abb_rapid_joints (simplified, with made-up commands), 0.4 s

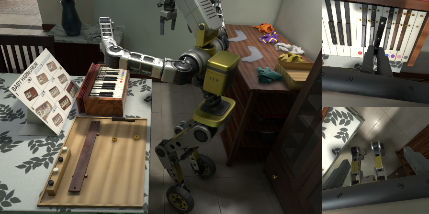R joints 140 40 -110 103 -50 96 -121, 370 -162 334, 0 0 -100, 0 -100 0, 110. L joints 100 33 -86 73 -84 102 70, 529 194 212, -1 0 -100, 48 -88 -1, 9. Torso joints 334. Base. Camera -385 1056 824, 42 -68 -60, -82 -57 6
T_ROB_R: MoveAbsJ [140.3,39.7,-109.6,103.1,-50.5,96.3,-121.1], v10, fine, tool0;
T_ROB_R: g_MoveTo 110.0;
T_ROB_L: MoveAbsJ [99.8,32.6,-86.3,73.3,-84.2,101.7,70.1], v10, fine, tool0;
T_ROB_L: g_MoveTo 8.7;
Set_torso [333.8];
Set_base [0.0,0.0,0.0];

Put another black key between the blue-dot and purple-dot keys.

T_ROB_R: MoveAbsJ [140.3,39.7,-109.5,103.1,-50.4,96.3,-121.1], v10, fine, tool0;
T_ROB_L: MoveAbsJ [94.7,21.6,-88.5,58.7,-88.0,95.2,72.5], v200, fine, tool0;
T_ROB_L: g_MoveTo 0.0;
